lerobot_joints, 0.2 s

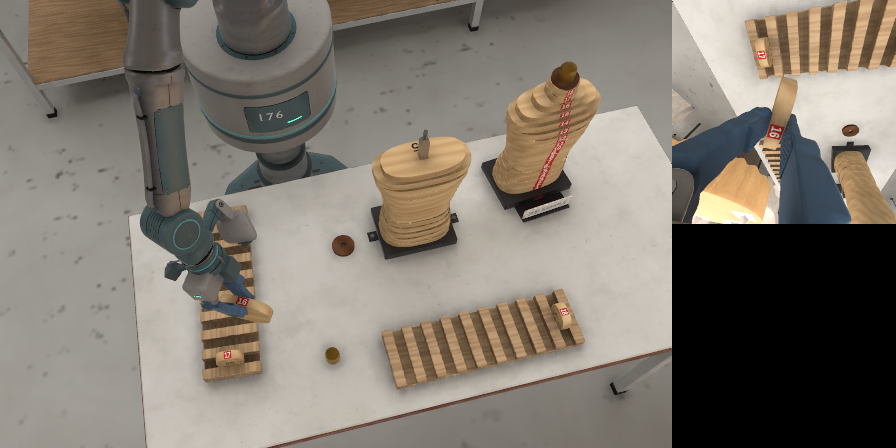R joints 25 46 102 34 32 -113, 580 -173 205, 19 24 -95, -85 53 -4, 17. Torso joints 262. Base. Camera 1059 -86 1283, -47 10 -88, 29 96 -5
{"j1.pos": 24.9, "j2.pos": 45.9, "j3.pos": 102.3, "j4.pos": 34.3, "j5.pos": 31.9, "j6.pos": -112.7, "grip.pos": 19, "t1.pos": 261.7, "forward.pos": 0.0, "left.pos": 0.0, "turn_left.pos": 0.0}

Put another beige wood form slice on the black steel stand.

{"j1.pos": 19.0, "j2.pos": 36.4, "j3.pos": 113.3, "j4.pos": 45.9, "j5.pos": 22.7, "j6.pos": -99.5, "grip.pos": 0, "t1.pos": 261.7, "forward.pos": 0.1, "left.pos": -0.2, "turn_left.pos": 0.0}
